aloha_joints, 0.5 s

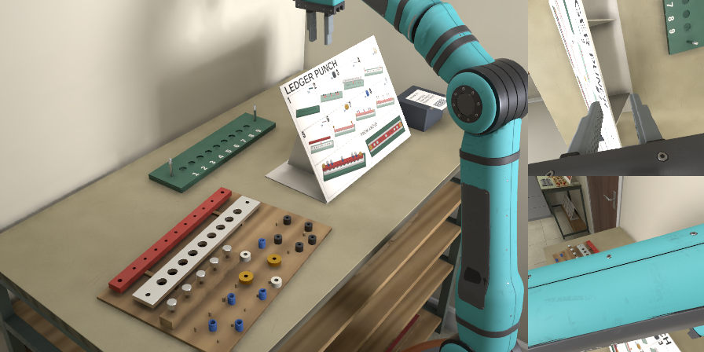R joints 18 7 70 -4 104 70, 667 -216 322, -5 -5 -100, 100 2 -5, 34. Base. Camera -143 1001 878, 53 -65 -55, -78 -63 0
[0.319, 0.130, 1.219, -0.065, 1.818, 1.217, 0.31, 0.000, 0.000, 0.000]

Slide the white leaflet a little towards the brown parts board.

[0.185, 0.170, 1.284, -0.536, 1.920, 1.132, 0.31, 0.000, 0.000, 0.000]
